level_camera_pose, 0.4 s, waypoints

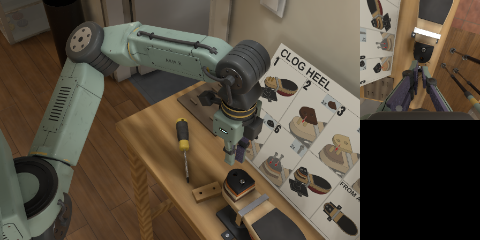R 111 690 507, 3 100 1, -65 3 -76, 7. Base. Camera 1691, 0 75 66, 100 0 0
R528673377503600501435503424007 B500500500

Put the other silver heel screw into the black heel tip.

R530676374500600500435500424000
